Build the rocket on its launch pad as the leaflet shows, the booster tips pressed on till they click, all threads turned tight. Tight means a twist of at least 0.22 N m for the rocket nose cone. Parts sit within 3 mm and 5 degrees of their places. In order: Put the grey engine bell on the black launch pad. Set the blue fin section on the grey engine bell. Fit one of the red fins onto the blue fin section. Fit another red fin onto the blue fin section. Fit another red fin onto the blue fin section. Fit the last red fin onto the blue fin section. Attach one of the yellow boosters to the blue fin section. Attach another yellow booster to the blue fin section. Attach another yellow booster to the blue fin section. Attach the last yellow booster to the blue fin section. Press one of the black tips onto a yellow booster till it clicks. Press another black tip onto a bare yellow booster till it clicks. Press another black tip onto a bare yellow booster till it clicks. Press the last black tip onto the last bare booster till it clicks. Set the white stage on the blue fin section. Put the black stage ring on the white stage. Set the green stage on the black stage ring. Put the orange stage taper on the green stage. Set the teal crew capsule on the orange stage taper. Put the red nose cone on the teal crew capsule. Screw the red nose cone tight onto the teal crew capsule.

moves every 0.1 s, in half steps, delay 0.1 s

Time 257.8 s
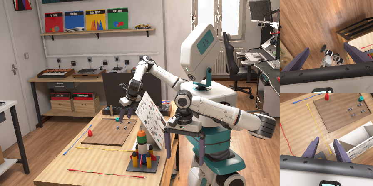C518 R465666636469589534574499568054e505592684 L538655494500600501412500548128e607614479

R476528605504522502500
R479528605503522503500
R480528604503522503497e514522557
R480528604504522502500e514522552
R479530602504522502500e513534553
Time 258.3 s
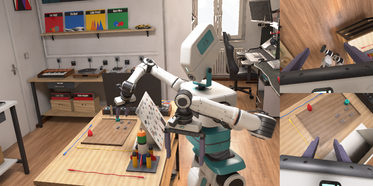C518 R459674665476587542587499550054e507599702 L538655494500600501412500548128e607614479

R480530604504522502500e511550557
R480530604504522502497e511554554
R480528604504522502500e515546546
R480528604504522502500e516546542
R480528604504522502500
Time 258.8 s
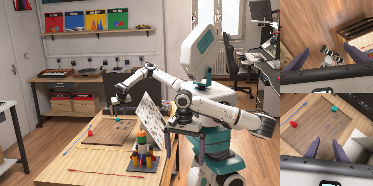C518 R453682693485586549595499531048e511611717 L538655494500600501412500548128e607614479

R480530604504522502500
R480530604505522503500e510536523
R482530602505520503497e509532519
R480528601504520502500e502532511
R479528602504522502496e496532504
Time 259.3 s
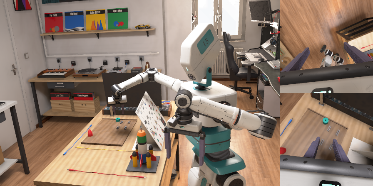C518 R448690722495584554599499510048e515621724 L538655494500600500412500548128e607614479

R479530602504522502500
R479530599504520502500
R479534594504518502500
R481542584504516502500
R487548555501510501500
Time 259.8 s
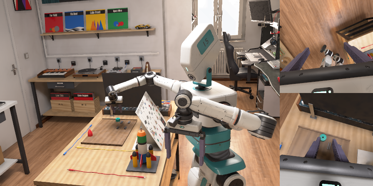C518 R443699750507582557599499489044e511628723 L538655494500600500412500548128e607614479

R493546522501504501500
R496528504
hold
hold
hold
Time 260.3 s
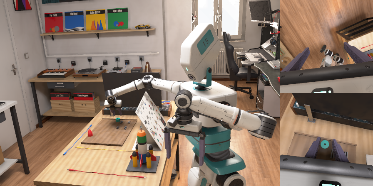C518 R442707758510581557599499484044e508632719 L538655494500600500412500548128e607614479

R497520500
R497536500
R497542500
R499538499
R499530499
